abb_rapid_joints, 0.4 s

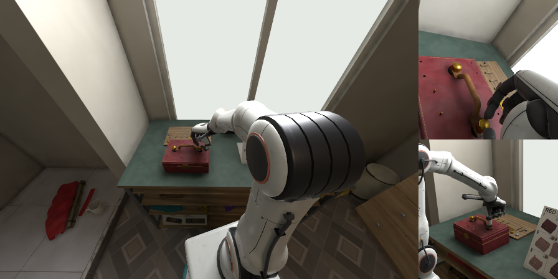R joints 9 1 124 35 32 -72, 585 8 125, 3 2 -100, 94 35 4, 5, tips 18 48 155, 29 84 158, 9 63 99, -14 59 88, -31 58 80. Torso joints 496. Base. Camera 21 131 709, 70 -22 -68, -30 -95 0
MoveAbsJ [9.2,0.5,123.7,35.3,32.0,-71.7], vmax, fine, tool0;
g_MoveTo 4.5;
Set_thumb [18.4,48.0,154.8];
Set_index [29.3,84.2,157.7];
Set_middle [9.3,63.4,98.5];
Set_ring [-14.2,58.9,88.1];
Set_little [-31.0,57.9,79.5];
Set_torso [495.7];
Set_base [0.0,0.0,0.0];

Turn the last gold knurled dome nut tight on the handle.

MoveAbsJ [9.1,0.5,123.9,35.4,31.9,-71.7], vmax, fine, tool0;
g_MoveTo 9.2;
Set_thumb [23.9,43.4,154.7];
Set_index [25.3,87.7,157.3];
Set_middle [9.3,63.4,98.2];
Set_ring [-14.3,58.9,87.8];
Set_little [-30.3,58.0,79.1];
Set_base [-0.1,0.1,0.0];
